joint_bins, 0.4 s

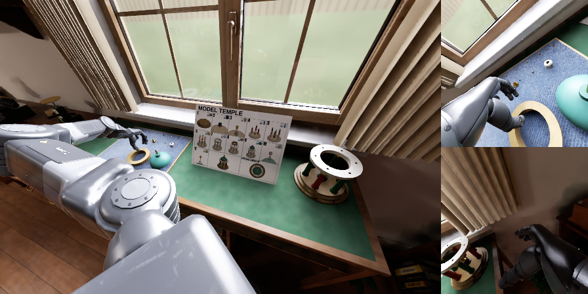R joints 70 50 -62 78 -78 41 -146, 626 -196 200, 1 80 -60, 100 -4 -4, 96, tips 15 -12 123, 21 106 124, 4 106 125, -13 107 122, -28 104 102. L joints 84 124 -114 65 137 -32 -42, 51 820 60, 0 0 -100, -75 -66 0, 43, tips 15 -17 125, 24 -76 125, 6 -75 125, -10 -40 66, -21 -39 59. Torso joints 267. Base. Head 54 41. Camera 70 70 582, 41 61 -68, 80 -59 -5

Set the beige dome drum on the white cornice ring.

128 128 128 128 128 128 128 255 128 128 128 128 128 128 128 128 128 128 128 128 128 128 128 146 124 110 122 128 133 122 69 128 123 128 128 133 128 128 133 128 128 128 128 128 128 128 128 128 128 128 128 128
